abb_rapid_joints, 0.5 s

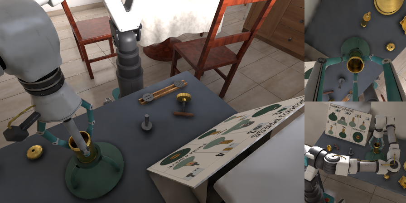R joints 75 64 -56 99 -98 105 20, 523 -334 161, 0 0 -100, -98 -18 0, 44, tips 0 -28 199, 23 15 199, -25 15 199. Torso joints 255. Camera 792 -283 560, -59 32 -74, 47 88 2
MoveAbsJ [75.2,64.0,-56.1,98.9,-97.7,105.2,20.4], vmax, fine, tool0;
g_MoveTo 43.6;
Set_thumb [0.0,-27.9,198.9];
Set_index [23.4,15.2,199.1];
Set_middle [-24.6,14.8,199.1];
Set_torso [254.7];

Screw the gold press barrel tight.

MoveAbsJ [74.3,63.7,-54.7,99.1,-98.4,105.8,52.0], vmax, fine, tool0;
g_MoveTo 28.9;
Set_thumb [0.0,-10.3,194.1];
Set_index [1.2,2.0,191.3];
Set_middle [-1.5,0.8,191.1];
